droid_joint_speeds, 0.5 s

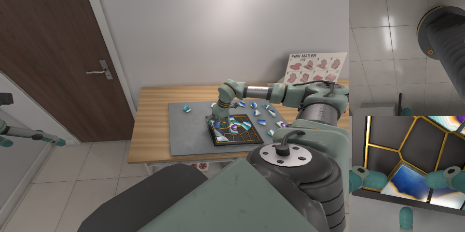R joints 50 83 -69 109 -127 87 44, 354 -485 42, 0 0 -100, -73 68 0, 51, tips 0 -34 135, 29 16 135, -29 16 135. L joints 107 49 -81 120 -116 129 -62, 394 220 316, 0 0 -100, 0 -100 0, 142, tips 0 82 147, 71 -41 147, -71 -41 147. Torso joints 428. Base. Head -31 48. Camera 92 -42 611, 57 -34 -75, -51 -86 0

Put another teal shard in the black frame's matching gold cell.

[0.38, -0.62, -0.04, -0.59, -0.24, 0.45, 0.55, 0.63, 0.000, 0.000, 0.000, 0.000, 0.003, 0.000, 0.001, 0.003, 0.000, 0.00, 0.00, 0.00, 0.00, 0.00, 0.00, 0.00, 0.00, 0.000, 0.000, 0.000, 0.000, 0.000, 0.000, 0.000, 0.000, 0.000, 0.000, 0.000, 0.000, 0.000, 0.00, 0.00]
